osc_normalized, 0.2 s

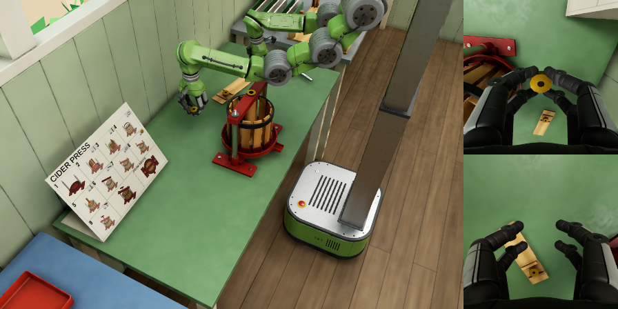R 500 -59 135, -13 -14 -98, -78 63 1, 47, tips 18 -33 146, 18 30 147, -18 31 147, -18 -30 147. L 573 420 219, 0 0 -100, 100 5 0, 7, tips 18 12 145, 18 -11 145, -18 -11 145, -18 11 145. Base. Camera -85 1401 1228, 31 -61 -73, -89 -45 0

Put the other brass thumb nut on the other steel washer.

[0.215, -0.076, -0.135, -0.022, 0.019, -0.002, 0.26, 0.000, 0.002, 0.000, 0.000, 0.016, 0.003, 0.000, 0.013, 0.003, 0.000, -0.016, 0.003, 0.000, 0.000, 0.000, 0.000, 0.000, 0.000, 1.00, 0.000, 0.000, 0.000, 0.000, 0.000, 0.000, 0.000, 0.000, 0.000, 0.000, 0.000, 0.000, 0.000, 0.000, 0.000]
